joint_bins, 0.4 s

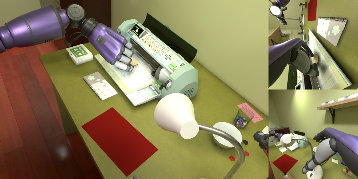R joints 40 19 -13 111 64 -74 26, 770 -84 292, -5 73 -68, 90 33 29, 168, tips 26 -18 216, 37 182 218, 7 183 219, -22 184 213, -49 181 180. L joints 41 54 -25 70 105 -61 -123, 918 649 51, 74 -2 -67, 4 100 1, 26, tips 27 -45 196, 29 -116 199, 11 -79 109, -18 -75 98, -39 -73 89. Torso joints 397. Camera 414 -118 755, 42 58 -70, 84 -53 7

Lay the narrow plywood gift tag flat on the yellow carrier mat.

128 128 128 128 128 128 128 255 128 128 128 128 128 128 128 128 128 128 128 128 128 128 128 127 127 128 127 128 128 126 17 128 129 128 128 127 128 128 128 128 128 128 128 128 128 128 128
